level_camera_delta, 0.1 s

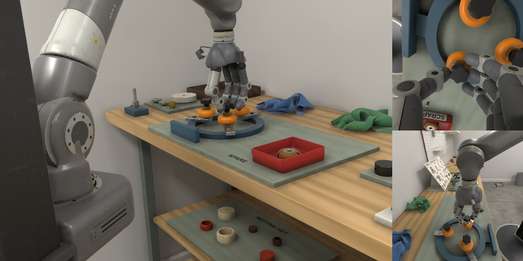R 71 284 1226, 0 100 1, 71 -1 70, 28, tips 0 -24 175, 30 20 177, 0 28 178, -30 20 177. Base. Camera 390, -2 28 96, 100 6 0

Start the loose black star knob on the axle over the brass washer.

R499501501499553500485t500505498i500500500m500491498r500501500 B500500500
